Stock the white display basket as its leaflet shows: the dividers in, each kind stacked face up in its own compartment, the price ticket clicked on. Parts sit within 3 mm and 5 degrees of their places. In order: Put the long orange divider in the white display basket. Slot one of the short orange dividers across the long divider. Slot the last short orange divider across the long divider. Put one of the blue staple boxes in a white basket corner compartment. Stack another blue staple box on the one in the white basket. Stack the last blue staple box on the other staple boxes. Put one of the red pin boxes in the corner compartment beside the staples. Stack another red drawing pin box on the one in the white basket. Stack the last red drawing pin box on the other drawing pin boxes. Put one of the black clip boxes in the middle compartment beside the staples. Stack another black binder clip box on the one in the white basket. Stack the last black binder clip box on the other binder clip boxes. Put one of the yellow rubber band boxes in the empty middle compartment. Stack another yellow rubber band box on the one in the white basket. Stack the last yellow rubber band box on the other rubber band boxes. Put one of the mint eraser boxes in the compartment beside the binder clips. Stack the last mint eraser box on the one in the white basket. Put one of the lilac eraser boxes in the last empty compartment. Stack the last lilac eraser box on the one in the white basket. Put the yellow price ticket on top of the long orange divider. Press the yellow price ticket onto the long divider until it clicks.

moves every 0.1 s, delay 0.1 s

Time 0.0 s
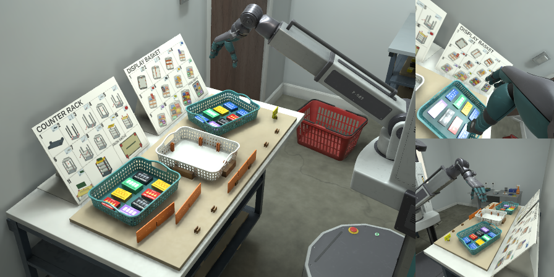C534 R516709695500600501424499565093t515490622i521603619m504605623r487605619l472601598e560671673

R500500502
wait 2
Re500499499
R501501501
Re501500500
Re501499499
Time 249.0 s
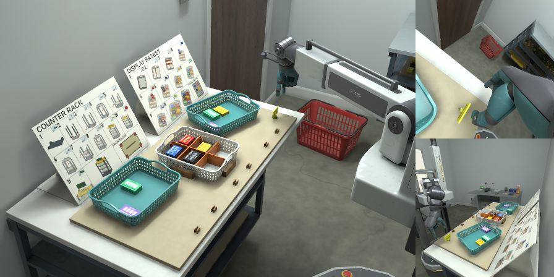C534 R579754715486596475546528584037t515509622i515586623m506536587r492531578l481532570e589698680

hold
hold
R494500501501497500500
R487500501501493499500
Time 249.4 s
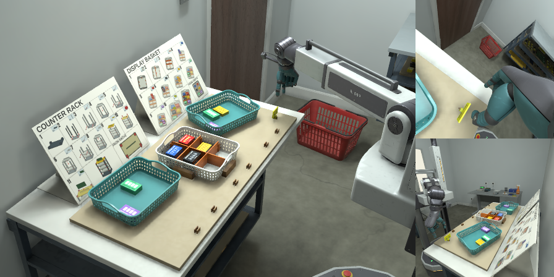C534 R579754715486596475546528584037t515509622i515586623m506536587r492531578l481532570e589698680

R475499500502486499500
R464499501504480499500
R456499501506475499500
R451498501506472499500
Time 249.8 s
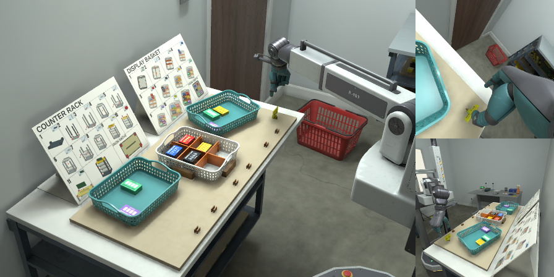C534 R572754715491597476532525591037t515509622i515586623m506536587r492531578l481532570e582698679

R449498500506471500500
R449498500506471501500
R450499500506471502500
R449499500506471503500
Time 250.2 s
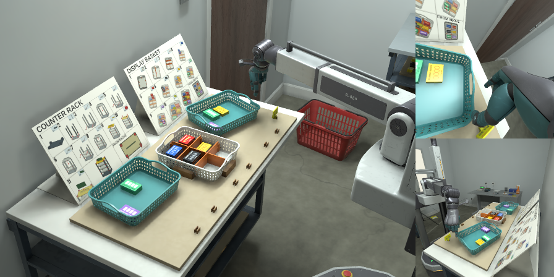C534 R551753715502599483493517598037t515509622i515586623m506536587r492531578l481532570e569699677

R451500501506471504500
R454502501505473504500
R462505501504477504500
R470508501503482504500
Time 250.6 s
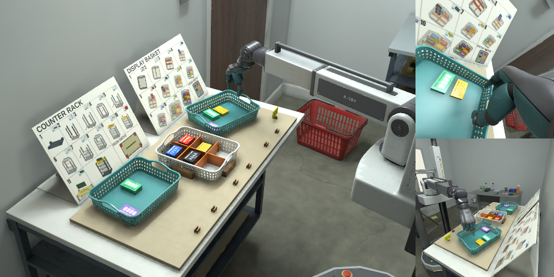C534 R529753716504600494451508587037t515509622i515586623m506536587r492531578l481532570e559701678

R480507501502488503500
R489505500501493502500
R495503500
hold
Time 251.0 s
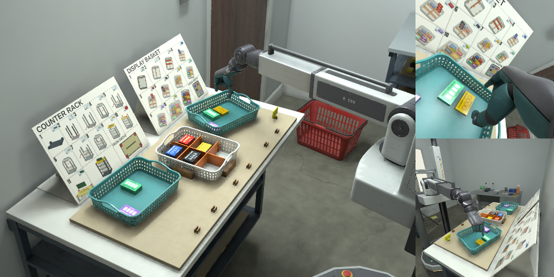C534 R517756716502600498431502573037t515509622i515586623m506536587r492531578l481532570e554704681

R500501501
hold
hold
hold
